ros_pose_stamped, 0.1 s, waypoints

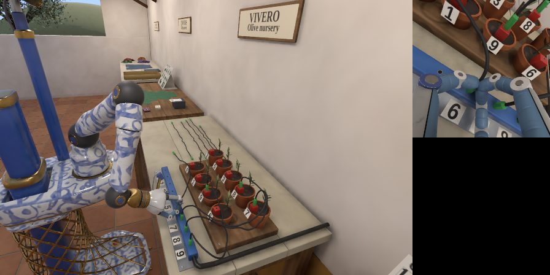R 354 -323 67, 86 4 -51, 4 -100 -1, 0, tips 0 -12 132, 1 2 132, -8 5 132. Base. Camera 143 -928 680, 41 79 -45, 89 -45 3
pose: {position: {x: 0.3538, y: -0.3227, z: 0.0673}, orientation: {x: -0.869, y: -0.015, z: -0.494, w: 0.014}}
gripper: {position: 0.0000}
thumb: {thumb_x: 0.0000, thumb_y: -0.0121, thumb_z: 0.1322}
index: {index_x: 0.0013, index_y: 0.0017, index_z: 0.1325}
middle: {middle_x: -0.0076, middle_y: 0.0051, middle_z: 0.1320}
base: {forward: 0.0000, left: 0.0000, turn_left: 0.000}

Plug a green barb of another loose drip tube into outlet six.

pose: {position: {x: 0.3528, y: -0.3226, z: 0.0641}, orientation: {x: -0.873, y: -0.014, z: -0.488, w: 0.016}}
gripper: {position: 0.0105}
thumb: {thumb_x: 0.0000, thumb_y: 0.0019, thumb_z: 0.1212}
index: {index_x: -0.0157, index_y: -0.0093, index_z: 0.1125}
middle: {middle_x: 0.0094, middle_y: -0.0049, middle_z: 0.1140}
